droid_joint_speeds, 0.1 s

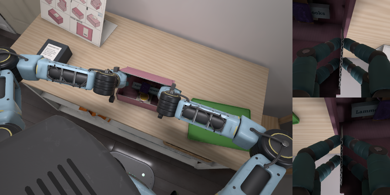R joints 88 35 -105 120 43 -75 7, 490 -68 150, 59 4 -81, 0 100 5, 0, tips 19 -6 130, 19 7 131, -19 6 130, -19 -7 131. L joints 76 51 -93 129 38 -82 3, 474 149 151, 59 5 -81, -15 99 -5, 0, tips 18 7 130, 19 -6 131, -19 -8 130, -19 5 130. Torso joints 727. Base. Camera 137 -57 862, 37 9 -92, 37 -93 6

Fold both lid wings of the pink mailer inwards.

[0.00, 0.01, -0.01, 0.02, -0.04, 0.01, 0.02, 1.00, 0.000, 0.000, 0.000, 0.000, 0.000, 0.000, 0.000, 0.000, 0.000, 0.000, 0.000, 0.000, 0.00, 0.00, 0.00, 0.00, 0.00, 0.00, 0.00, 1.00, 0.000, 0.000, 0.000, 0.000, 0.000, 0.000, 0.000, 0.000, 0.000, 0.000, 0.000, 0.000, 0.000, 0.000, 0.000, 0.00]
